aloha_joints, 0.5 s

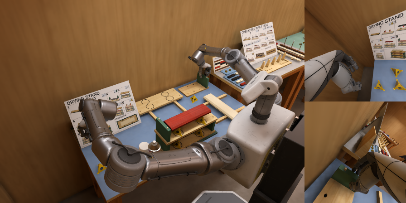R joints 87 56 -120 35 -85 76 -81, 713 -606 98, 0 0 -100, -21 -98 0, 30, tips 15 27 134, 25 74 136, 7 74 136, -11 43 71. L joints 117 95 -114 99 -98 63 -123, 598 470 283, 0 -1 -100, -88 -48 0, 39, tips 14 -23 134, 26 -78 135, 7 -79 135, -10 -43 71. Torso joints 592. Base. Camera -141 785 1085, 57 -54 -62, -70 -72 -1
[2.042, 1.659, -1.987, 1.733, -1.718, 1.094, -2.139, 0.38, 0.014, -0.023, 0.134, 0.026, -0.078, 0.135, 0.007, -0.079, 0.135, -0.010, -0.043, 0.071, 1.522, 0.979, -2.099, 0.610, -1.478, 1.326, -1.414, 0.29, 0.015, 0.027, 0.134, 0.025, 0.074, 0.136, 0.007, 0.074, 0.136, -0.011, 0.043, 0.071, 0.592, 0.000, 0.000, 0.000]

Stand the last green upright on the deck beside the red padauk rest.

[2.042, 1.659, -1.987, 1.733, -1.718, 1.094, -2.139, 0.38, 0.014, -0.023, 0.134, 0.026, -0.078, 0.135, 0.007, -0.078, 0.135, -0.010, -0.043, 0.071, 1.523, 0.981, -2.099, 0.614, -1.479, 1.322, -1.420, 0.12, 0.016, 0.037, 0.135, 0.025, 0.063, 0.136, 0.007, 0.063, 0.136, -0.011, 0.044, 0.071, 0.592, 0.000, 0.000, 0.000]
